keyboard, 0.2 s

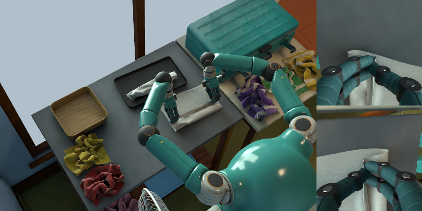R 313 1653 1054, 21 91 -37, 47 -43 -77, 0, tips 0 -7 145, 12 3 147, -12 1 147. L 105 1649 935, 21 91 -36, -47 42 77, 0, tips 0 6 145, 12 -3 147, -12 -4 147. Base. Camera 2466, 2 85 52, 100 -2 0

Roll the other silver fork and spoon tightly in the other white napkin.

R> f5 w1 L> a1 f7 w1
